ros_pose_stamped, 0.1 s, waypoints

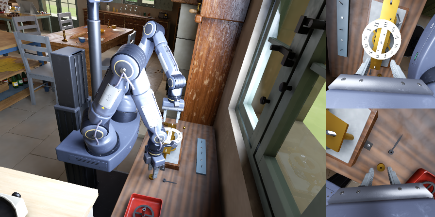R 322 -197 44, 1 1 -100, 60 -80 0, 40. L 350 79 161, 0 0 -100, -99 -16 0, 58. Base. Camera 404 -833 750, -10 86 -50, 98 18 12
right_pose: {position: {x: 0.3222, y: -0.1968, z: 0.0437}, orientation: {x: -0.948, y: -0.318, z: -0.004, w: 0.002}}
right_gripper: {position: 0.0400}
left_pose: {position: {x: 0.3495, y: 0.0790, z: 0.1611}, orientation: {x: 0.762, y: -0.648, z: 0.003, w: 0.000}}
left_gripper: {position: 0.0579}
base: {forward: 0.0000, left: 0.0000, turn_left: 0.000}

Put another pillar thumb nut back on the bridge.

right_pose: {position: {x: 0.3231, y: -0.1963, z: 0.0444}, orientation: {x: -0.948, y: -0.318, z: -0.004, w: 0.002}}
left_pose: {position: {x: 0.3410, y: 0.1287, z: 0.1451}, orientation: {x: 0.810, y: -0.586, z: -0.003, w: 0.000}}
left_gripper: {position: 0.0399}
base: {forward: 0.0005, left: -0.0001, turn_left: 0.000}
